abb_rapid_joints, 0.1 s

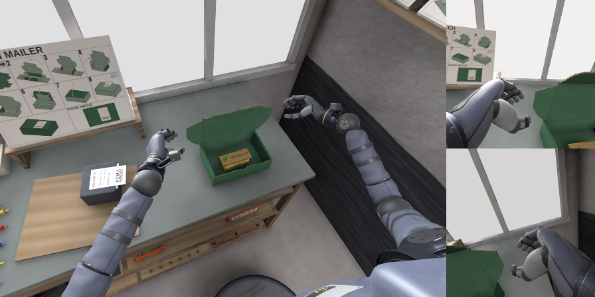R joints 18 41 3 90 69 -41 31, 649 -374 180, 50 69 -52, 86 -45 22, 40, tips 15 19 125, 21 74 126, 4 74 126, -13 75 122, -27 77 109. L joints 54 39 -61 95 30 -31 83, 671 70 174, 31 -70 -65, -94 -13 -31, 40, tips 15 -20 124, 21 -74 125, 4 -75 125, -12 -75 122, -27 -77 109. Torso joints 642. Base. Camera 192 187 810, 50 -32 -81, -45 -89 7
T_ROB_R: MoveAbsJ [17.8,41.3,3.4,90.2,69.5,-41.3,30.7], vmax, fine, tool0;
T_ROB_R: g_MoveTo 40.0;
T_ROB_R: Set_thumb [15.0,19.5,124.6];
T_ROB_R: Set_index [20.9,74.5,125.7];
T_ROB_R: Set_middle [3.7,74.4,125.7];
T_ROB_R: Set_ring [-12.8,75.0,121.7];
T_ROB_R: Set_little [-27.5,77.2,109.0];
T_ROB_L: MoveAbsJ [54.1,38.8,-61.2,94.9,30.1,-30.7,83.0], vmax, fine, tool0;
T_ROB_L: g_MoveTo 40.0;
T_ROB_L: Set_thumb [15.2,-19.6,124.2];
T_ROB_L: Set_index [21.0,-74.5,125.2];
T_ROB_L: Set_middle [3.8,-74.7,125.2];
T_ROB_L: Set_ring [-12.4,-75.4,121.6];
T_ROB_L: Set_little [-27.1,-77.1,109.2];
Set_torso [642.1];
Set_base [0.0,0.0,0.0];

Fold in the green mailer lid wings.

T_ROB_R: MoveAbsJ [17.2,38.3,4.5,93.0,59.6,-42.8,46.8], vmax, fine, tool0;
T_ROB_R: g_MoveTo 39.7;
T_ROB_R: Set_thumb [15.0,19.3,124.7];
T_ROB_R: Set_index [20.9,73.9,125.7];
T_ROB_R: Set_middle [3.7,74.3,125.7];
T_ROB_R: Set_ring [-12.8,75.1,121.7];
T_ROB_R: Set_little [-27.6,76.8,109.0];
T_ROB_L: MoveAbsJ [48.3,35.0,-53.3,94.0,24.4,-34.4,95.8], vmax, fine, tool0;
T_ROB_L: g_MoveTo 40.5;
T_ROB_L: Set_thumb [15.2,-18.8,124.7];
T_ROB_L: Set_index [21.1,-74.4,125.2];
T_ROB_L: Set_middle [3.8,-74.7,125.3];
T_ROB_L: Set_ring [-12.4,-75.6,121.6];
T_ROB_L: Set_little [-27.1,-77.2,109.3];
